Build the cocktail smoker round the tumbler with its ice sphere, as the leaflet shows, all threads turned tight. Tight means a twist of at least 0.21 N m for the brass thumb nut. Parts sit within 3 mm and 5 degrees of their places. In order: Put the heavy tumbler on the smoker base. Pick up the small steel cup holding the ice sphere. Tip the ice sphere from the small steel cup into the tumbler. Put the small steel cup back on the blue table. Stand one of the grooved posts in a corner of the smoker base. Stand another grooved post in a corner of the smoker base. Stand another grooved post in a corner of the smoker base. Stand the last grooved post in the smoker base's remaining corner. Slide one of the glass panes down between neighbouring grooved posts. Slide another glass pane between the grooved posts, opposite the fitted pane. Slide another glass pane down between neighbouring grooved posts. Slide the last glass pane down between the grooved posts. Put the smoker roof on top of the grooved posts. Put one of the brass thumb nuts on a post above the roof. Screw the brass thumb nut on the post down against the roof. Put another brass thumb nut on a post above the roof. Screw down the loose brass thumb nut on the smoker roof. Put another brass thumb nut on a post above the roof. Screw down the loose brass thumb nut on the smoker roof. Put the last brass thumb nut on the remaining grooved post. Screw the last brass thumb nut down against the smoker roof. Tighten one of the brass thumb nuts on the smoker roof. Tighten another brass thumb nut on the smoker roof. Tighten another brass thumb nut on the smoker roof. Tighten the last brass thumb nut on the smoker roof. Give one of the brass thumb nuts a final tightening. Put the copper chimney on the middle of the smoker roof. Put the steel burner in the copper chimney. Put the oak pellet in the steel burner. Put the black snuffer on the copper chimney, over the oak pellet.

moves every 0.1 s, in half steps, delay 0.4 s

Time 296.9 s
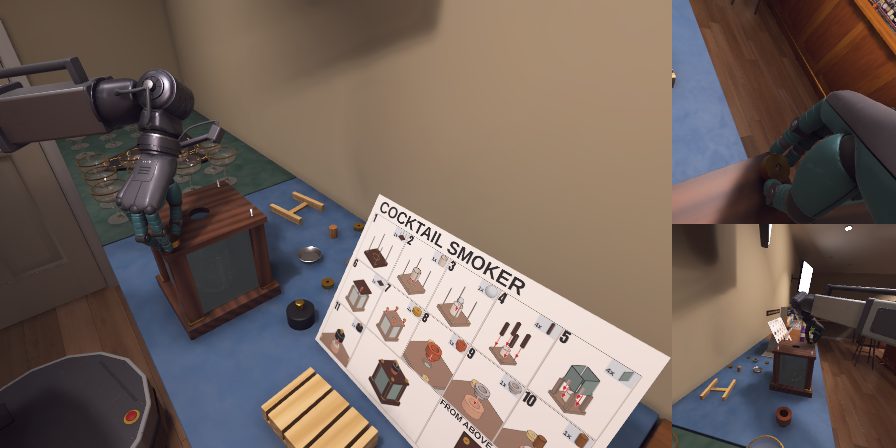C535 R430596380501600500459500409020t513529622i524565623m506563622r492529565l483531557e413548409

R500496500500496500500t503509498i499495499m500497499r500500499
R500496500500484500500t499500500i500499500m500501500r500500501
R503496500500448500500t500499500i500501500r500500501
R503498500500414500500i500501500r500500499
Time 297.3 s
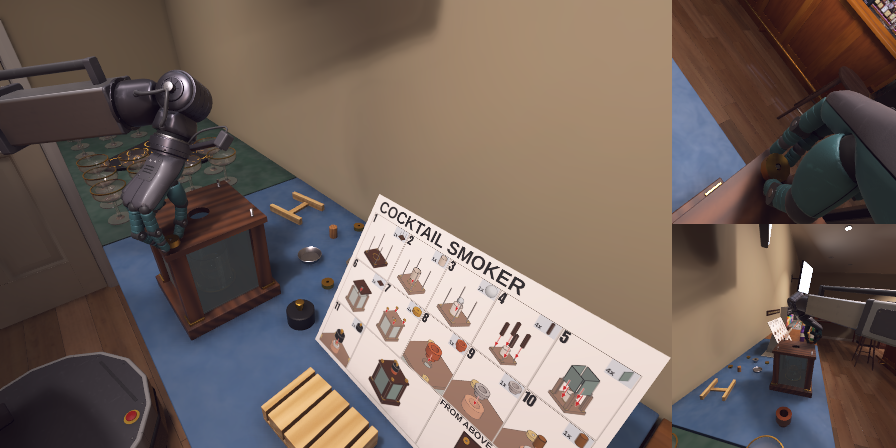C535 R430596380500600499450500413020t513529622i524565623m506563622r492528564l483531556e416548408

R500498503499398502500t500500499i500501500m500501500r500500499
R500500503497392500500i500502500
R500500503498394499500t500496499i500505500m500505500r500500501l500500501
R500500503498394499500i500505500m500506500r499501505l500500506
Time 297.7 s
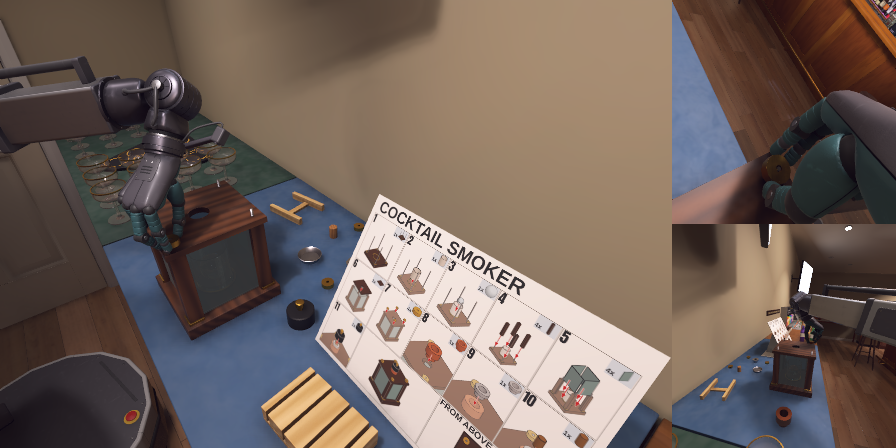C535 R431596379500600500484500401024t513526622i524565623m506565622r492528565l483531557e406548410

R502500504500394497500t501496500i500504500r500501506l500499507
R500500503501394498500t501499501m500503501l500501509
R500500503500394500500t501500501i500501500r500502505l500501505
R502498501498394499500r499502506l500501503
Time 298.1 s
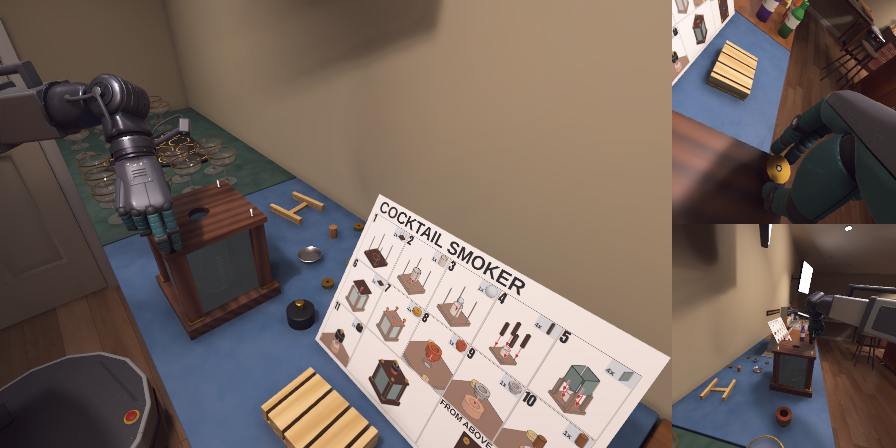C535 R431596380499600499560500420031t513524621i524570623m506569622r492528566l483530558e387548404

R502498501501394498500t501501500l500501502
R502500501503392500500l500501502
R502500504501394498500r500500502l500501505
R502498504501402498500r500500501l500501504
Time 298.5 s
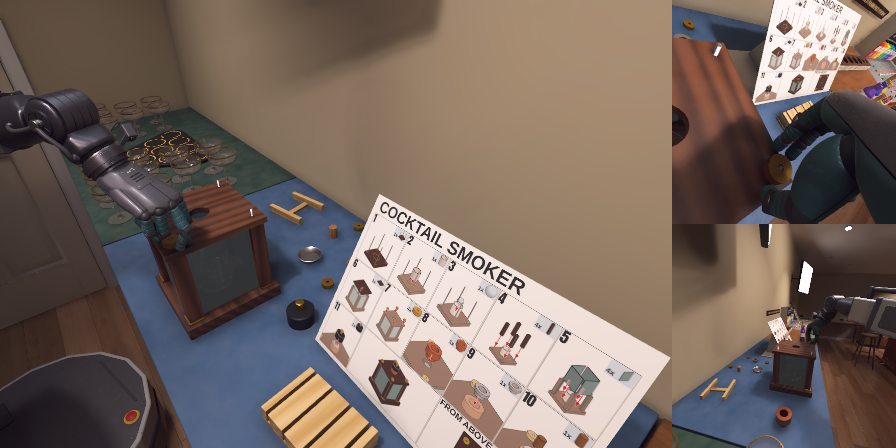C535 R431596380500600499599500486034t514522622i524572623m506572623r492530574l482531566e379549388

R500498503502438501500
R502500501502478501500
R500500503502496501500
hold
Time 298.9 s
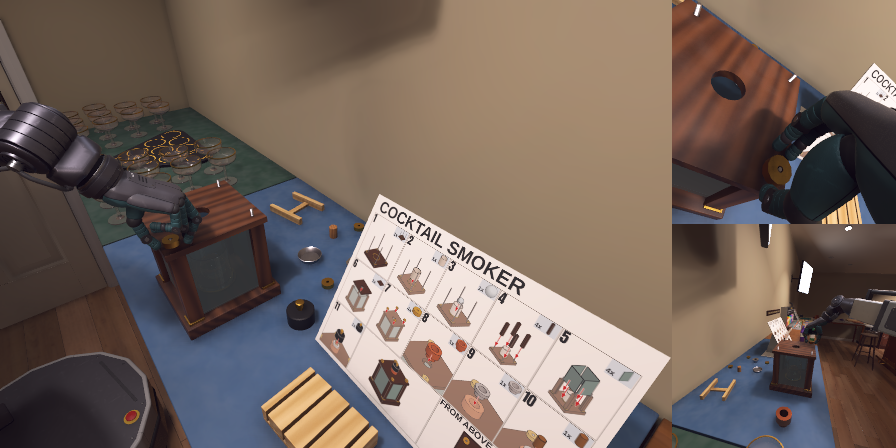C535 R431596380502600499580499559034t515523622i524572623m506572623r491531578l482532569e387548372

Rt500502500i500499500m500498500
Rt500505500i500496500m500495500
R499498502m500495500
Rt500505500i500495500m500495500
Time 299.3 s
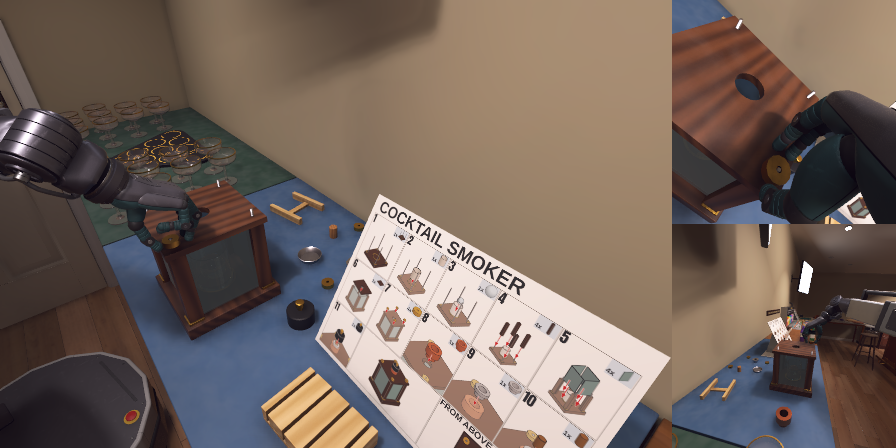C535 R431596380501600500574499567034t515523622i524572623m506572623r491531579l482532570e390548369

Rt500499500i500495500m500496500
Rt500502500i500499500m500499500
R502500504500508500500t501508498i500498500m500497499r500500498l500500499
R500500503500546500500t502515495i499496498m500495497r500499496l501499497
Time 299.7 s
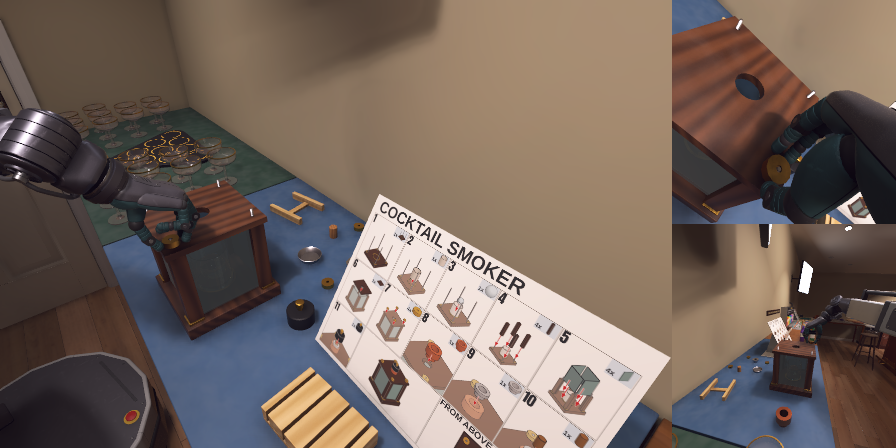C535 R431596380501600500574499567026t515526622i524568623m506567623r491531579l482532570e390548369

R500500503500586500500t502519493i499493498m500492496l501499496
R500498503500606500500r500499496l502499496
R501498506500608497500t503518494i499492498m500492497r500499496l502500496
R500498503500608497500m500492498r500499496l501500496
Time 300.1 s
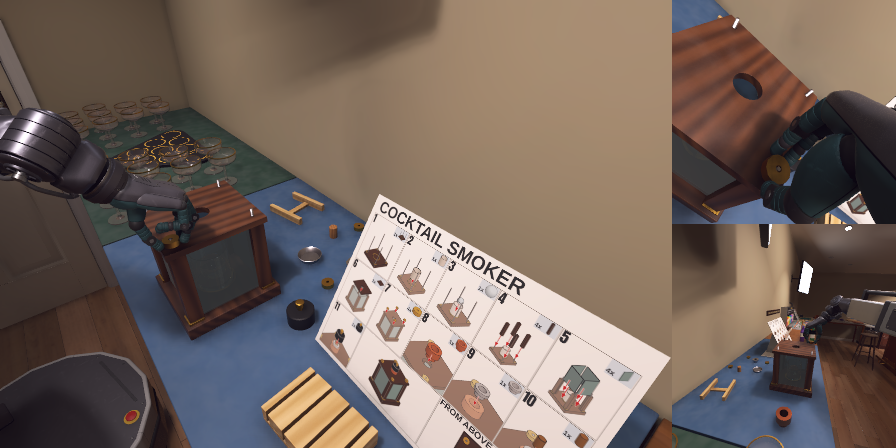C535 R431596380500600500583500556022t514527622i524565623m506564622r491531577l482532569e387548371

R500496503500608497500t505518495r500499496l501499496
R502496504498608499500r500499496l500499496
R502496504498608499500r500499496l500500497
R500496503498610499500r500499496l500500498
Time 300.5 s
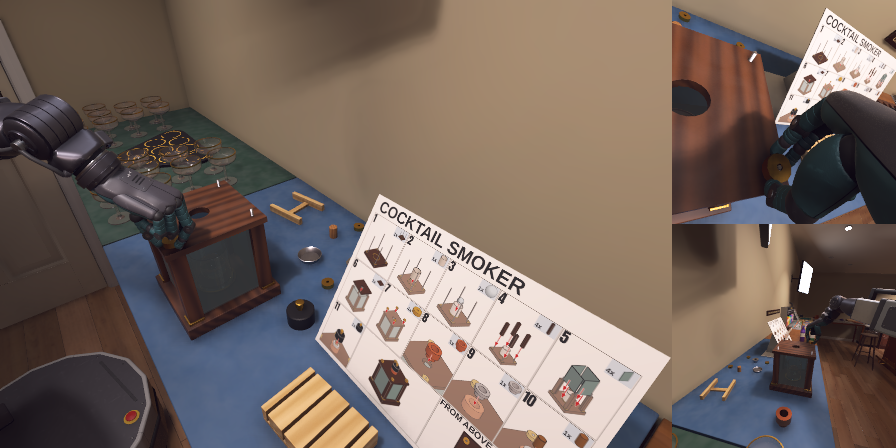C535 R431596379500600500598500480020t513529621i524564622m506564622r491530573l484531563e379549389

R500496503498608499500r500499496l500501498
R502496501500608500500t505517494r500500496
R502496501500608500500
R502496501499608502500
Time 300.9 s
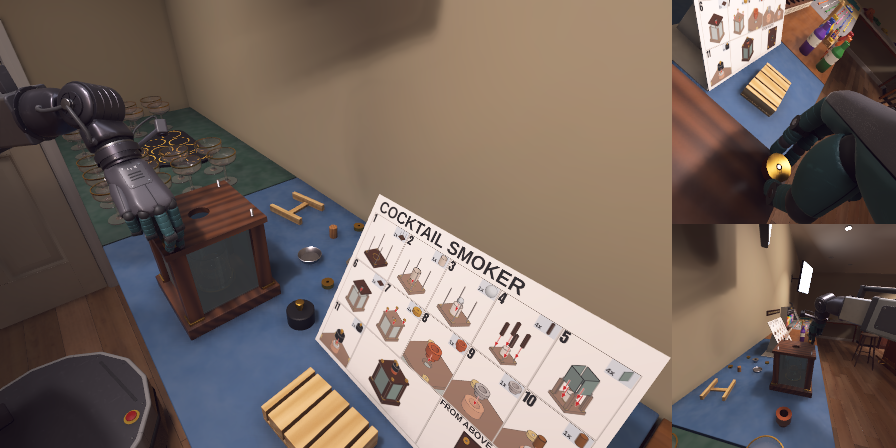C535 R431596380500600501553500416020t514529622i524565622m506564623r492529569l483530559e388549404

R502496501499602502500r500500497
R502496501499564502500
hold
hold
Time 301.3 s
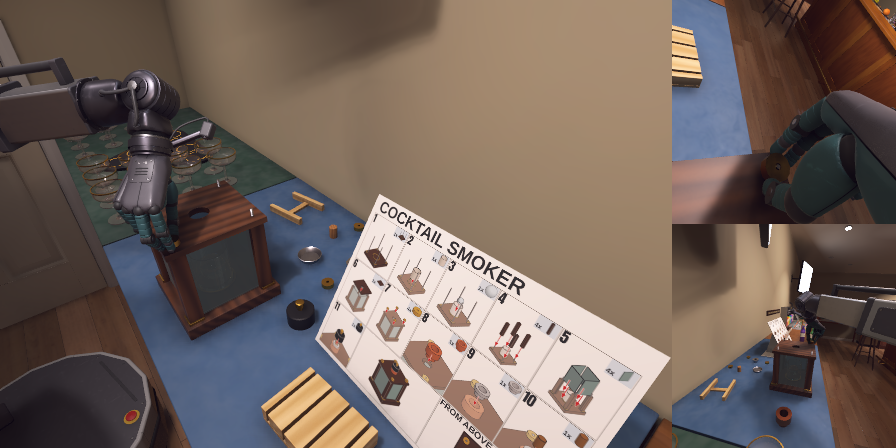C535 R430596380501600500476501403020t515529622i524565622m506563623r492529566l483531557e408548410

hold
R500496500500496500500t502509497i499496499m500496498r500500499
R500496500500484500500t499500500i500499500m500501500r500500501l500500501
R503496500500448500500t500499500i500501500r499500500l500500501
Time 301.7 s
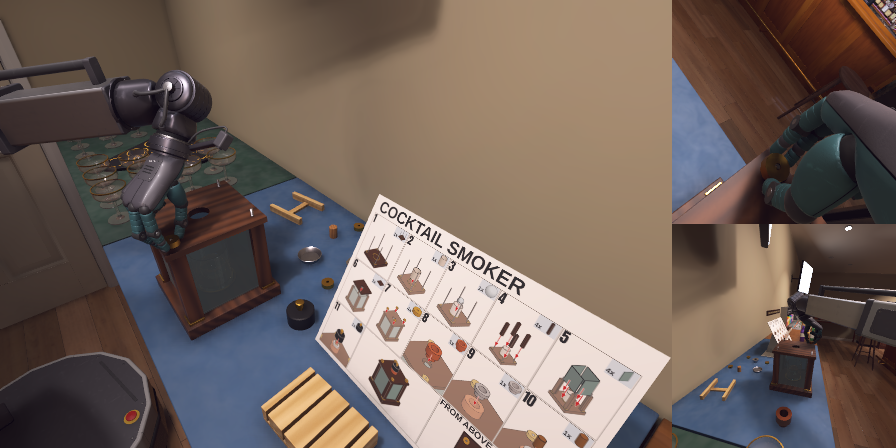C535 R430596380500600500450500413020t515529622i524565622m506563623r492528565l483531557e416548408

R503496500500412500500m500501500r500500499l501500500
R500498503497398500500t500500499i500502500m500501500r500500499l500500499
R500500503497394500500m500501500
R500500503498394499500t499496500i500505501m500505500r500500501l500500501
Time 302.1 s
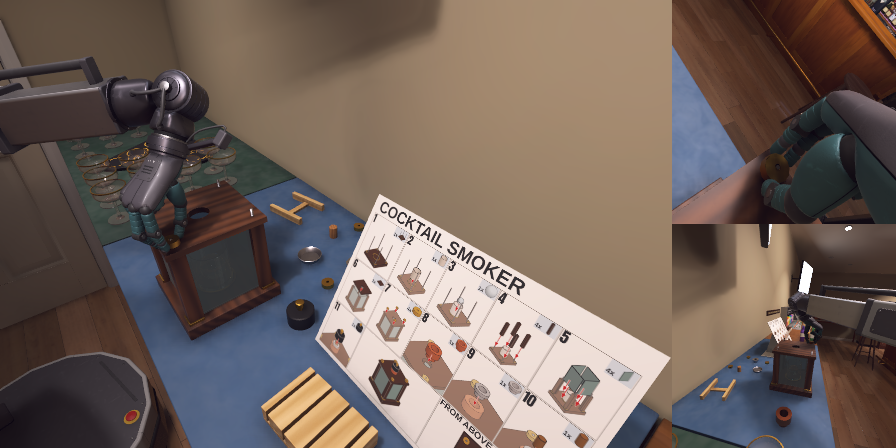C535 R431596380500600500467500406023t514527622i524565622m506565623r492528566l483531557e411548409

R500500503498392499500t500496500i500505500m500507500r500500504l500500506
R500500503498394499500m500506500r500502509l500499507
R500500503501394498500i500502500m500503500l500501510
R502500504501394498500r500502506l500500504
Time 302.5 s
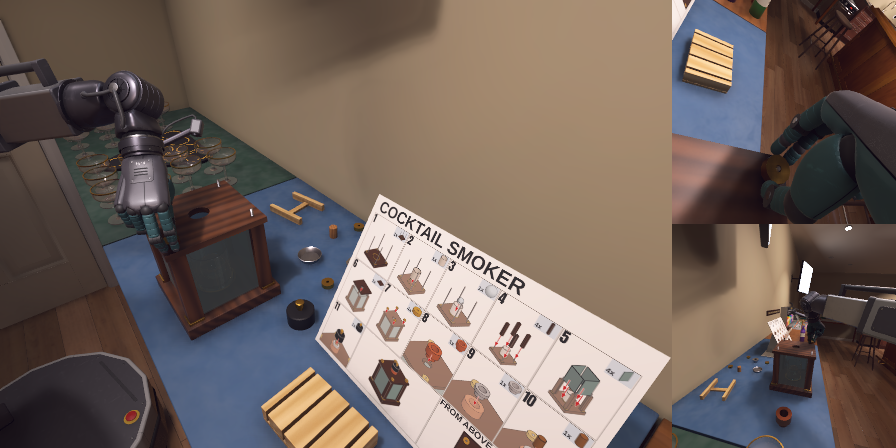C535 R431596380499600500543500410027t515526622i524568623m506566623r492528565l483531556e391548406

R503500502501392498500t500501500r499501505l499502507
R502500501501394498500
R502498501501394498500r500501502
R500498503500394500500
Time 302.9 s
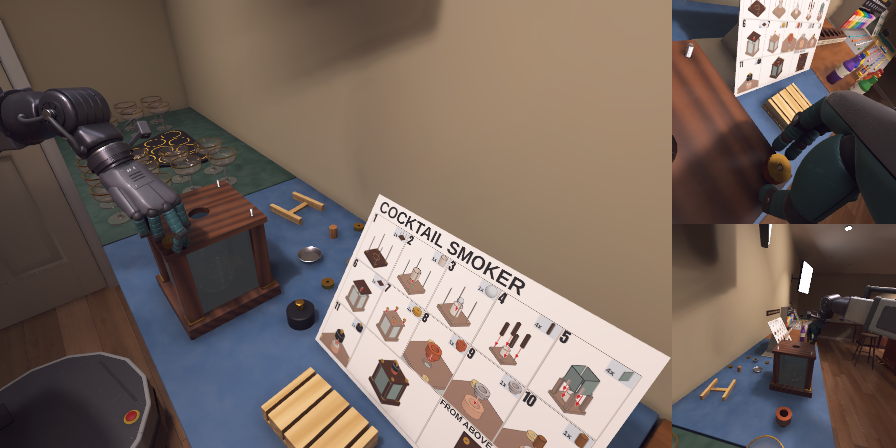C535 R431596380499600499594500467035t515522622i524572623m506572623r492530574l483531565e380549392

R502500504500400500500
R502500501503436500500
R502498501503476500500
Rl501500501
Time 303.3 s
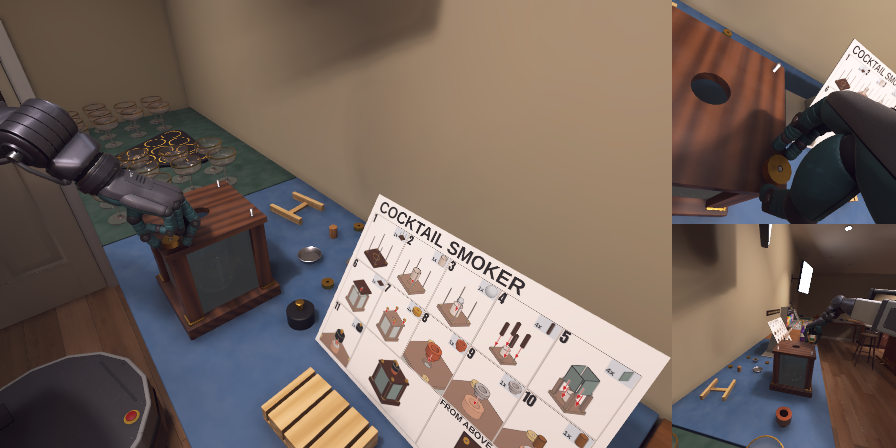C535 R431596380500600499590500544034t515523622i524572623m506572623r492531578l482532570e384548375

hold
Rt500501500i500498500m500498500
Rt500505500i500495500m500495500
R500500503i500495500
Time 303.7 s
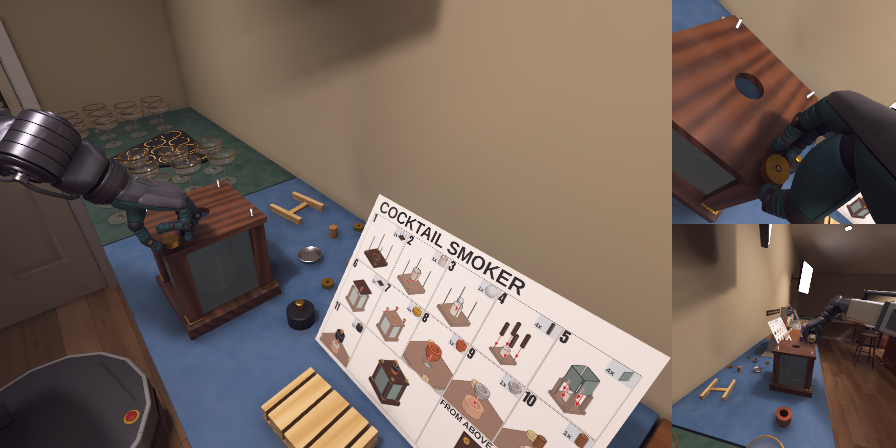C535 R431596380501600500574499567034t515523622i524572623m506572623r492531578l482532570e390548369

Rt500504500i500494500m500495500
Rt501500500m500498500
Rt501505498m500498499l500500499
R500500503500508500500t501511497i499496499m500496499r500499496l501499497
R500500503500546500500t502518494i499493498m500493497l501499496
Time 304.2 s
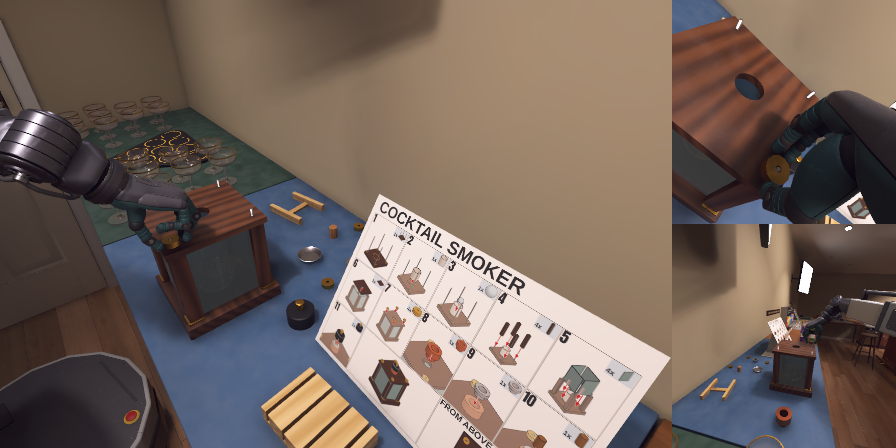C535 R431596380501600500574499567027t515526622i524567623m506568623r492532578l482532570e390548369

R500500503500586500500r500499496l502499496
R499500504500604500500t503519494i499492498m499494498r500499496l502499496
R500498503500608500500r500499496l501500496
R500498503500610497500r500499496l501499496
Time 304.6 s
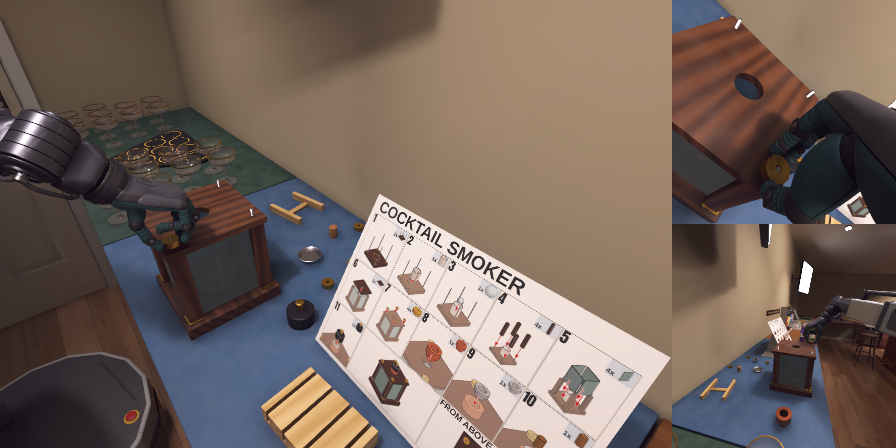C535 R431596380501600500578499562022t515527621i524564623m506564622r492531576l482532569e387549371

R500498503500610497500t505517495i498491498r500499496l501499496
R502498504498608499500r500499496l501500496
R502496504498608499500
R500496503498608499500m500493497r500499496
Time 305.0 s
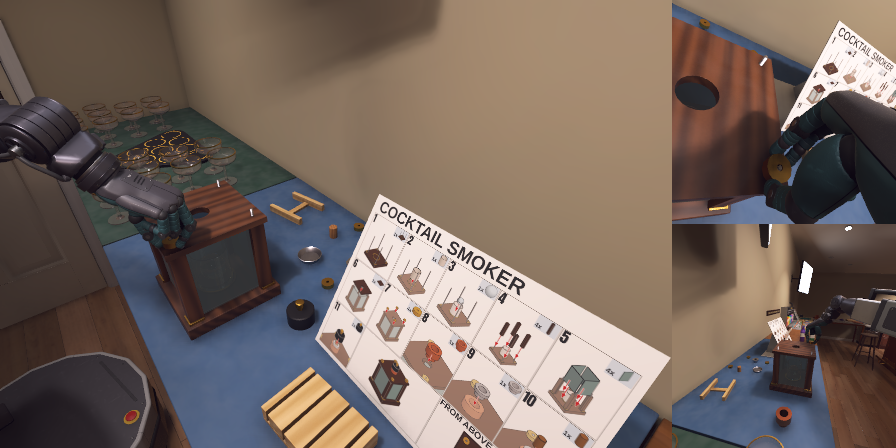C535 R431596380499600500600501491020t513529621i524564623m506564622r492530572l483531563e379549389

R502496501498610499500r500499496l500500498
R502496501499610502500
R500496503499610502500
R500496503499608502500r499501497
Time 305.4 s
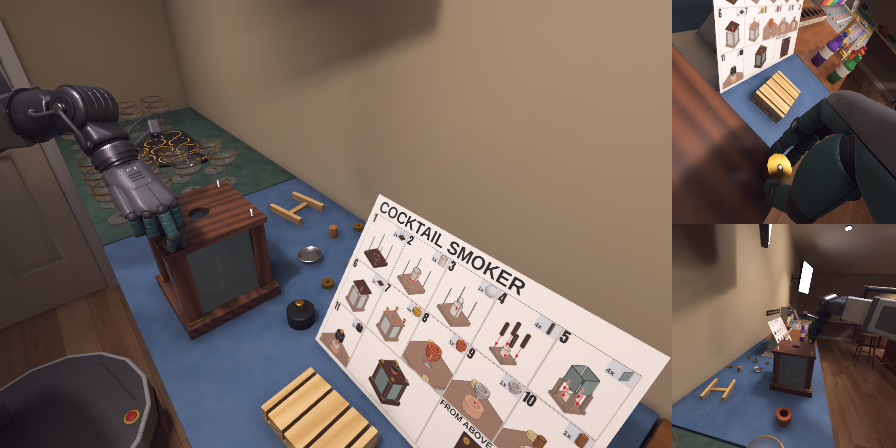C535 R431596380501600501563500422020t514529621i524565623m505564622r492529568l484531559e387549404

R500496503500602500500
R500496503499564502500
hold
hold
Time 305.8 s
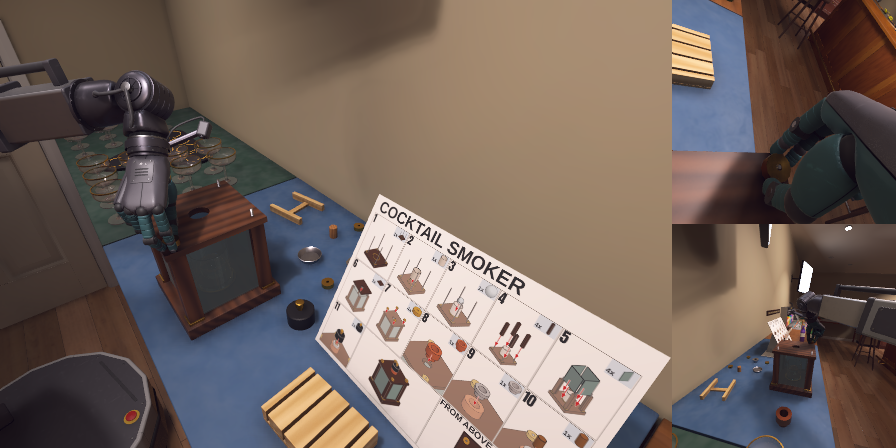C535 R431596380501600500486500401020t515529622i524565623m505564622r492528566l484530557e408548410

R500496503500502500500
hold
hold
R499496502500494500500t502512496i499492498m500495498
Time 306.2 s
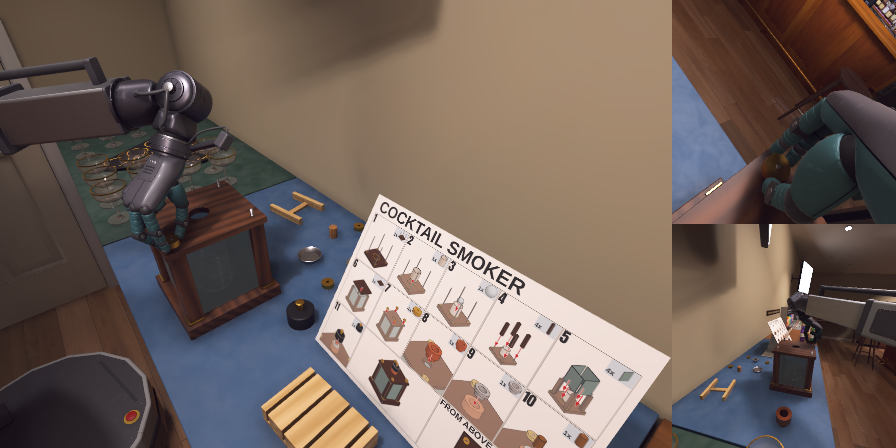C535 R431596380500600499451500413020t515529622i524565623m505564622r492529565l483531556e416548408

R500496500500482500500t501504499i500497500m500498500r500500499
R502496501500448500500t500499500i500501500m500501500r500500501
R502498501500414500500r499500500
R500498503497396500500t499500500i500502500m500501500r500500499
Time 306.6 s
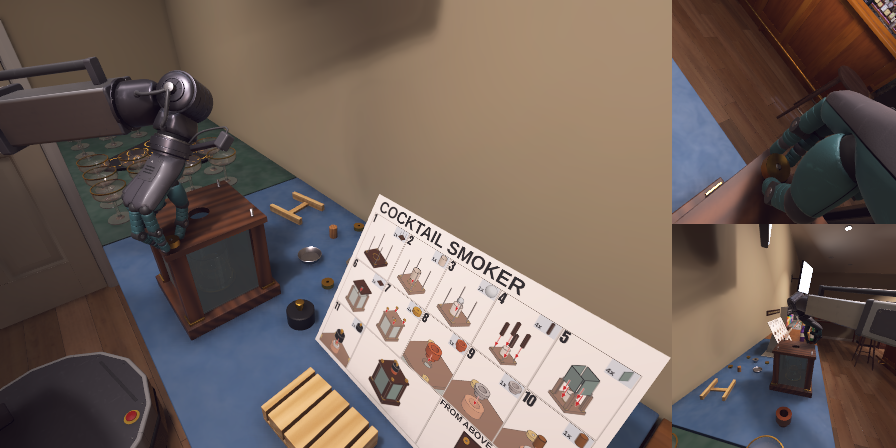C535 R431596380500600500450500413020t515529622i524565623m505564622r492529565l483531556e415548408

R500500503497394500500t499500500i500502500m500501500r500500499
R500502503498394499500t499498500i500504500m500503500
R500502503500394500500t500495500i500507500m500506500r500500503l500500502
R502502504500394500500i500504499m501505500r500501505l499500508
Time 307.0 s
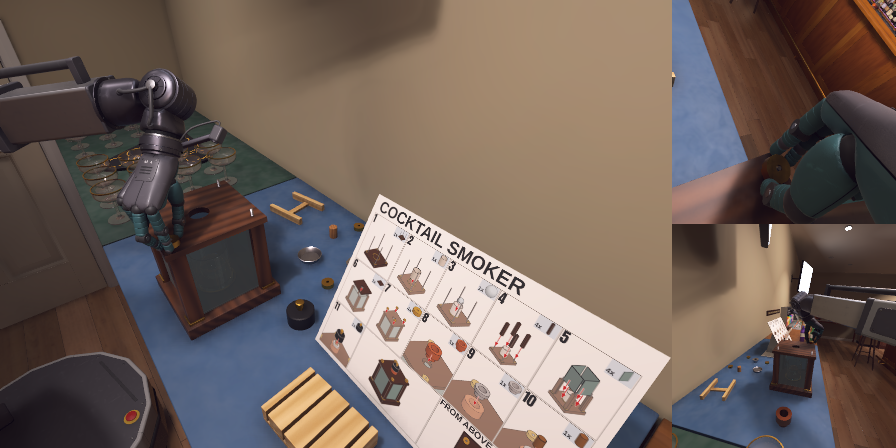C535 R431596380500600500494500400024t516527622i524566623m505565622r492529565l483530557e401548409

R502500504500392497500t500498500r500501505l499500507
R500500503500394497500m501502501l499502510
R502500501501396498500r499501503
R503500502500394500500r499501503
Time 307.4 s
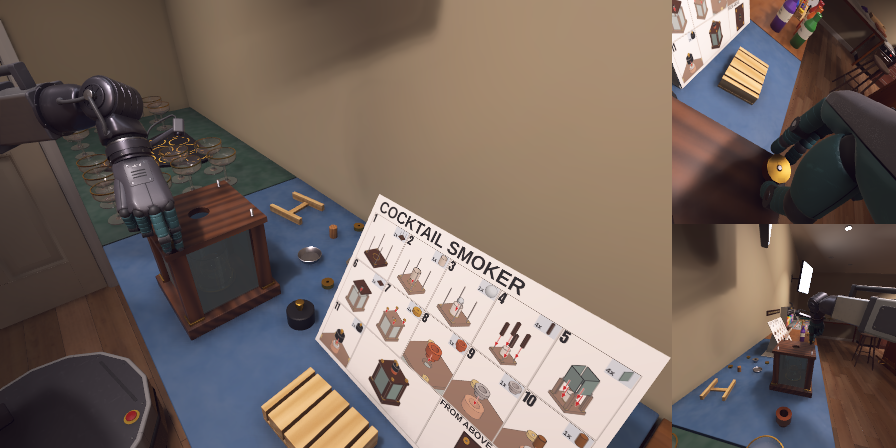C535 R431596380499600500567500426031t515524622i524571623m505569622r492528567l483530557e384549401

R503500502500394500500r499501503l501501504
R500500503503394500500r500501503
R500500503503400500500r500501503
R500500503503438500500
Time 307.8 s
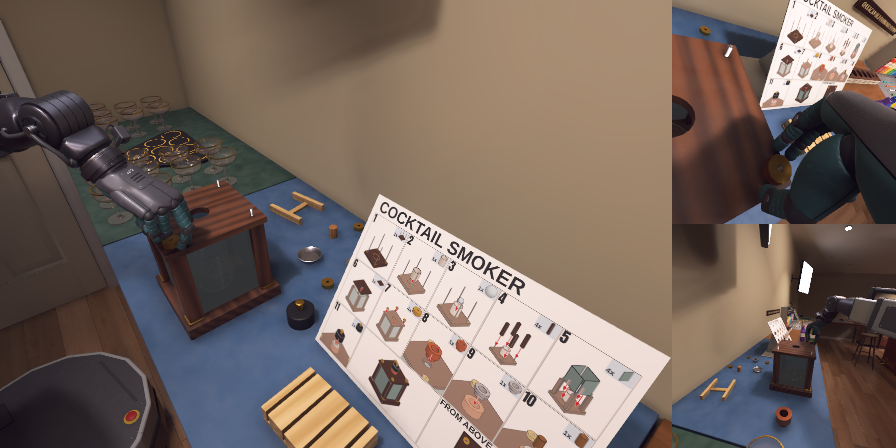C535 R431596380500600499600500497034t515523622i524572623m506572623r492530573l481532567e380549384

R500500503502478501500r500500502
R500500503r500500501
hold
R500500503502500501500t500502500i500501501m500497500
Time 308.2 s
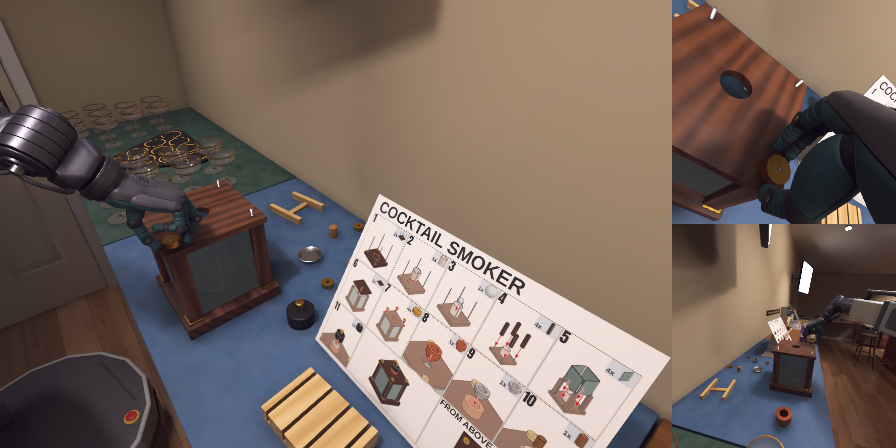C535 R431596380502600499577499564034t515523622i524572623m506572623r492531577l482532570e389548370

Rt500505500i500498501m500494500
Rt500505500i500496500m500494500
R500500503t500505500i500493500m500494500
Rt500502499i500495499m500498499
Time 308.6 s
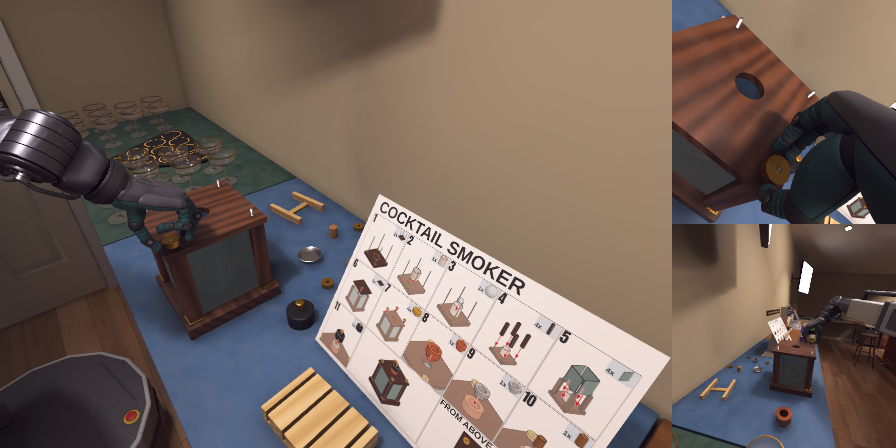C535 R431596380501600500574499567034t515523622i524572623m506572623r492531578l482532570e390549369

Rt501508497i499495499m500497498r500499498l501500499
R502500504500508500500t501514495i499493498m500495497r500499496l501499496
R500500503500546500500t502518494i499492498m499493497l502499496
R500500503500586500500r500499496l502499496
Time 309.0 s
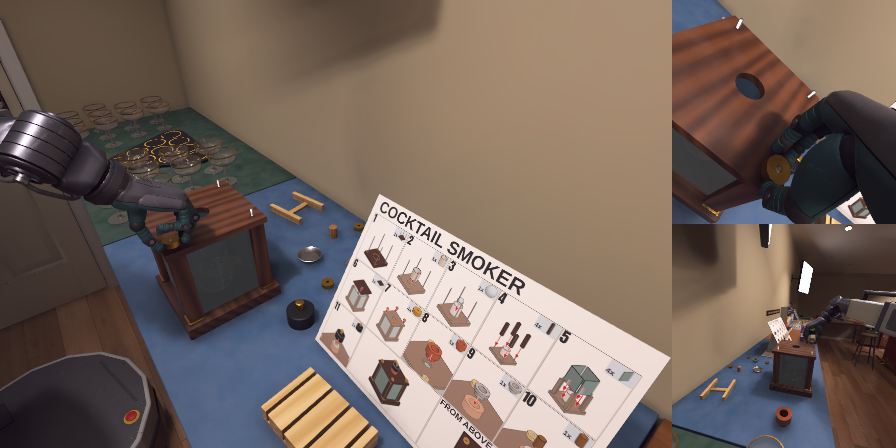C535 R431597380501600500574499567025t515526622i524567623m506565623r492531578l482532570e390549369

R500498503500604500500r500499496l502500496
R500498503498608499500t503517495i499493498r500499496l501499496
R500498503500608497500r500499496l501499496
R500496503500610497500r500499496l501499496
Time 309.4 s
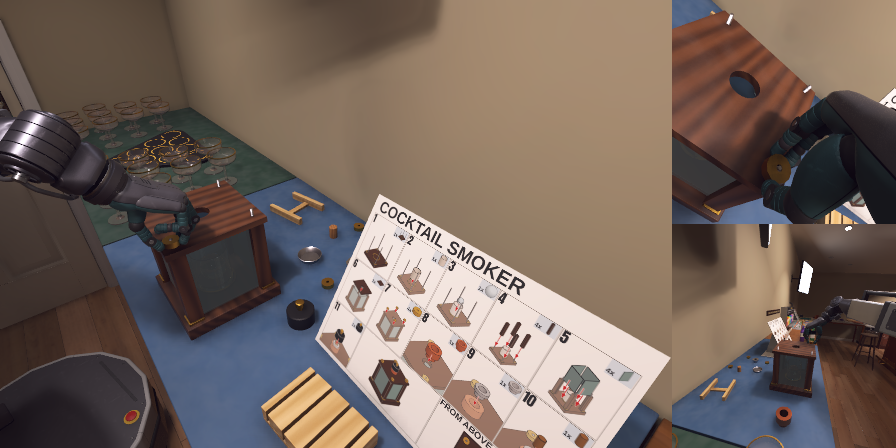C535 R431597380500600500587500549020t515528621i523564623m506563621r492531575l483531567e384549375

R500496503498610499500m500494498r500499496
R500496503498610499500r500499496
R500496503498608499500i499492498m500493498r500499496l500501499
R500496503498610499500
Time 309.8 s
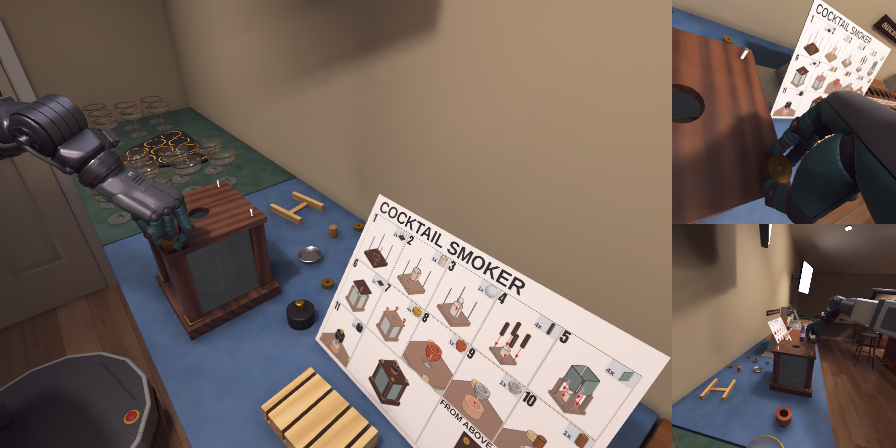C535 R431597380500600501596500471020t514529621i524564622m505563622r492529571l484530562e380549393

R500496503500608500500
R500494503499608502500i498491498m500492497r500500497l500501499
R499494502499610502500
R499494502499602502500
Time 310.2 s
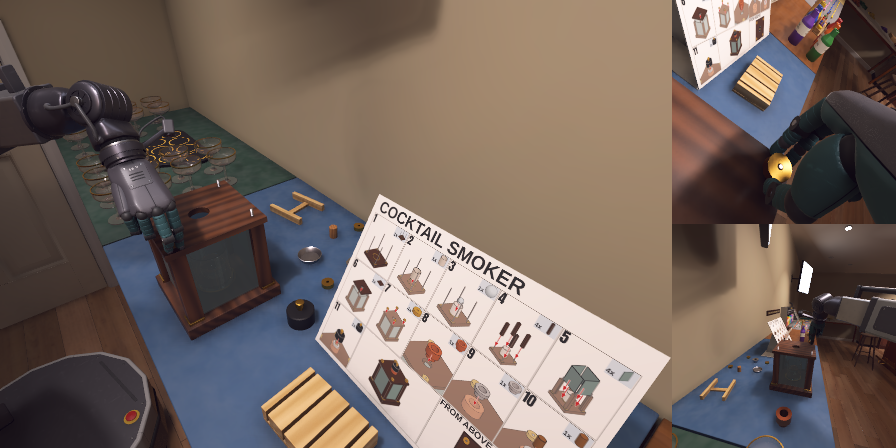C535 R431597380501600501545500411020t514529621i524564623m505564622r492528567l484530558e392549407

R500494503499564502500
Rr499501498
hold
R499494502
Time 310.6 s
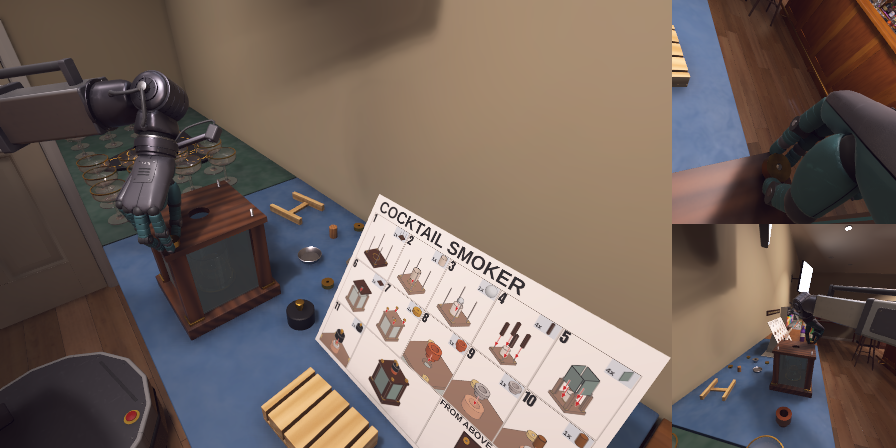C535 R431597380501600500467500406020t515529621i524565623m506563622r492528565l483531557e413548409

R500498503
hold
hold
hold
